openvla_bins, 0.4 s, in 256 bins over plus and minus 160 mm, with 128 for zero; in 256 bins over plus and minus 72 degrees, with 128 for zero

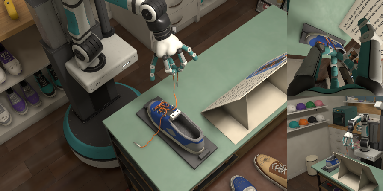R 120 -91 1144, 35 77 54, 24 48 -84, 0, tips 0 -6 135, 89 -29 145, 5 4 136, -7 5 134, -89 -29 145. Base. Camera 1114, -8 -58 -81

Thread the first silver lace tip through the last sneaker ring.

117 126 99 104 86 97 0 128 128 128 128 128 128 128 128 128 128 128 128 128 128 128 128 128 128
